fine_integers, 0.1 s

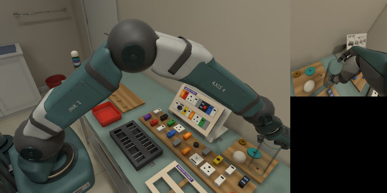R 647 -394 243, 35 17 -92, 45 -90 0, 35, tips 15 12 124, 15 80 125, 6 45 63. Base. Camera 71 -412 718, 52 63 -58, 76 -65 -1
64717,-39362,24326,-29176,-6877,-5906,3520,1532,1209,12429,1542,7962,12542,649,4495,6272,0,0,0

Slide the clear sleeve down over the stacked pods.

63680,-33734,25832,-28864,-7673,-5790,1979,1595,2090,12348,1609,7095,12445,647,4498,6262,-4,0,-4
